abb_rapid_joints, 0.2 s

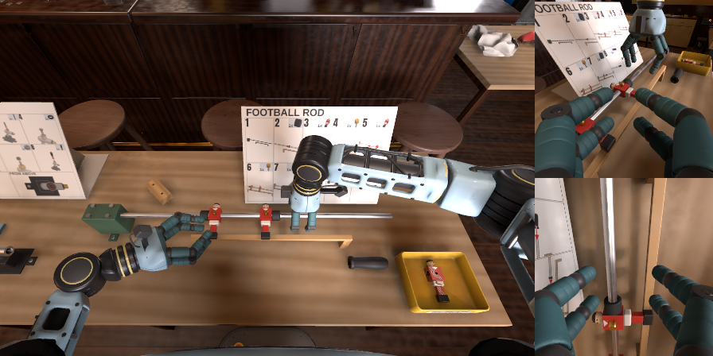R joints 65 33 -88 104 66 -83 -109, 417 -82 122, 1 0 -100, -100 0 -1, 58, tips 19 -37 131, 19 37 131, -19 37 131, -19 -36 131. L joints -38 17 11 125 94 -59 7, 346 147 174, 49 -83 -26, -86 -51 0, 22, tips 19 19 131, 19 -19 131, -19 -19 131, -19 19 131. Torso joints 821. Base. Head 0 54. Camera 125 1 691, 58 0 -82, 0 -100 0
T_ROB_R: MoveAbsJ [64.9,33.0,-87.8,103.7,66.3,-83.5,-108.5], vmax, fine, tool0;
T_ROB_R: g_MoveTo 57.6;
T_ROB_R: Set_thumb [18.7,-36.6,131.1];
T_ROB_R: Set_index [18.6,37.2,131.3];
T_ROB_R: Set_middle [-18.6,36.8,131.2];
T_ROB_R: Set_ring [-18.6,-36.5,131.2];
T_ROB_L: MoveAbsJ [-37.9,17.4,11.4,124.8,93.7,-59.4,7.4], vmax, fine, tool0;
T_ROB_L: g_MoveTo 21.8;
T_ROB_L: Set_thumb [18.6,19.2,130.8];
T_ROB_L: Set_index [18.6,-18.9,131.1];
T_ROB_L: Set_middle [-18.6,-18.9,131.0];
T_ROB_L: Set_ring [-18.6,19.0,130.9];
Set_torso [820.9];
Set_base [0.0,0.0,0.0];
Set_head [-0.1,54.5];

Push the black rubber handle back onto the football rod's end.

T_ROB_R: MoveAbsJ [63.4,46.3,-88.8,114.2,65.6,-81.1,-110.4], vmax, fine, tool0;
T_ROB_R: g_MoveTo 57.5;
T_ROB_R: Set_thumb [18.4,-37.0,131.1];
T_ROB_R: Set_index [18.6,37.3,131.2];
T_ROB_R: Set_middle [-18.6,37.0,131.2];
T_ROB_R: Set_ring [-18.6,-36.8,131.1];
T_ROB_L: MoveAbsJ [-37.8,17.4,11.4,124.6,93.7,-59.3,7.2], vmax, fine, tool0;
T_ROB_L: g_MoveTo 22.1;
T_ROB_L: Set_index [18.6,-19.3,131.1];
T_ROB_L: Set_middle [-18.6,-18.5,131.0];
Set_torso [821.9];
Set_base [0.0,0.1,0.0];
Set_head [0.0,54.4];
